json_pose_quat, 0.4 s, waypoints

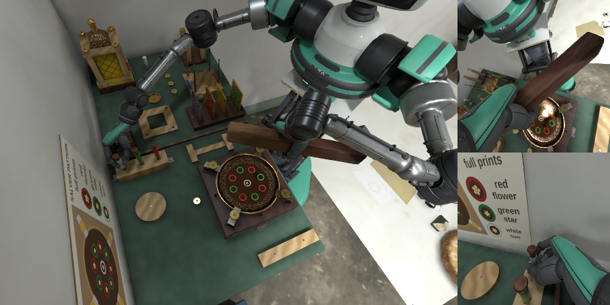R 714 -280 87, 25 58 -77, 93 -37 2, 0, tips 20 44 122, 22 64 124, 5 42 110, -10 38 59, -21 38 55. L 411 118 285, 25 17 -95, 83 47 30, 0, tips 17 -52 119, 21 -61 124, 4 -55 123, -12 -54 120, -27 -65 109. Base. Camera 755 188 805, -40 -31 -86, -71 70 8
{"right": {"position": [0.714, -0.280, 0.087], "rotation": [0.181, -0.776, -0.532, -0.284], "gripper": 0.000, "thumb": [0.020, 0.044, 0.122], "index": [0.022, 0.064, 0.124], "middle": [0.005, 0.042, 0.110], "ring": [-0.010, 0.038, 0.059], "little": [-0.021, 0.038, 0.055]}, "left": {"position": [0.411, 0.118, 0.285], "rotation": [0.064, 0.494, 0.856, 0.138], "gripper": 0.000, "thumb": [0.017, -0.052, 0.119], "index": [0.021, -0.061, 0.124], "middle": [0.004, -0.055, 0.123], "ring": [-0.012, -0.054, 0.120], "little": [-0.027, -0.065, 0.109]}, "base": [0.000, 0.000, 0.000]}

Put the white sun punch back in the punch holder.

{"right": {"gripper": 0.021, "thumb": [0.019, 0.020, 0.123], "index": [0.022, 0.077, 0.124], "middle": [0.005, 0.039, 0.109], "ring": [-0.010, 0.037, 0.059], "little": [-0.021, 0.038, 0.056]}, "left": {"position": [0.411, 0.118, 0.287], "rotation": [0.064, 0.494, 0.857, 0.136], "thumb": [0.018, -0.067, 0.111], "index": [0.021, -0.048, 0.119], "middle": [0.004, -0.055, 0.122], "little": [-0.026, -0.063, 0.108]}}
